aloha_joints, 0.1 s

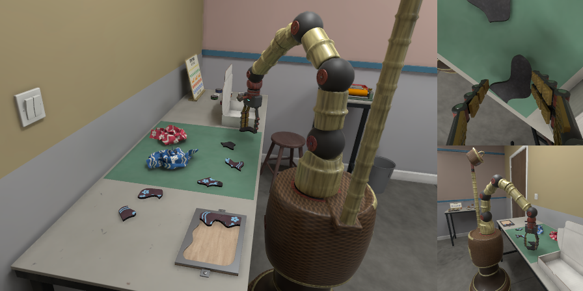R joints 64 5 39 86 1 49 78, 276 -492 68, 1 0 -100, 61 -79 0, 78. Torso joints 121. Base. Camera 346 977 653, 5 -90 -43, -100 -8 5
[1.113, 0.091, 0.687, 1.502, 0.011, 0.860, 1.362, 0.59, 0.121, 0.000, 0.000, 0.000]

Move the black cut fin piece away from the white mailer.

[1.211, 0.092, 0.692, 1.509, 0.002, 0.843, 1.215, 0.58, 0.121, 0.000, 0.000, 0.000]
